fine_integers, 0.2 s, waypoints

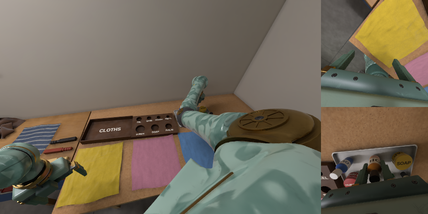R 378 -627 58, -1 0 -100, -41 -91 0, 35. L 416 132 135, 0 0 -100, -1 -100 0, 110. Base. Head -43 43. Camera 119 -57 601, 54 -50 -68, -68 -73 0
37848,-62719,5757,30681,-6650,-79,3450,41634,13155,13477,-31407,139,-32,11000,0,0,0,-7497,7493

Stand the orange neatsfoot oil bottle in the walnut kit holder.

37864,-62684,8321,30687,-6634,-60,3093,41632,13171,13476,-31409,140,-35,11000,0,1,1,-7485,7496
